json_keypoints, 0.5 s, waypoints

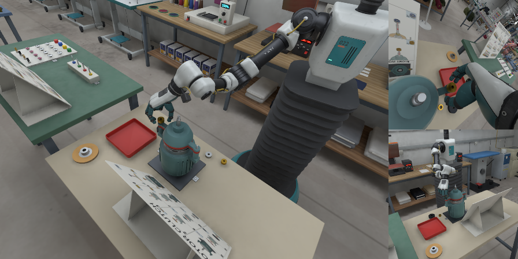R 543 -539 223, 1 0 -100, 56 -83 0, 43, tips 15 15 124, 24 72 125, 6 73 125, -10 40 66, -21 39 60. Base. Camera 1012 -185 770, -64 -28 -71, -47 88 8
{"arm": {"points": [542.0, -538.8, 342.7, 525.0, -512.6, 222.7, 560.5, -564.6, 222.8], "thumb": [14.7, 14.5, 124.2], "index": [23.9, 72.0, 125.3], "middle": [6.4, 73.0, 124.9], "ring": [-9.8, 40.1, 65.8], "little": [-21.4, 38.8, 59.7]}, "base": [0.0, 0.0, 0.000]}

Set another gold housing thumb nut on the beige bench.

{"arm": {"points": [542.9, -537.4, 342.7, 535.9, -515.5, 222.7, 548.7, -559.6, 222.7], "thumb": [15.4, 30.2, 122.2], "index": [22.8, 66.0, 124.3], "middle": [6.4, 66.9, 123.9], "ring": [-9.8, 40.1, 63.8], "little": [-21.4, 39.8, 57.7]}, "base": [-0.1, 0.2, 0.000]}
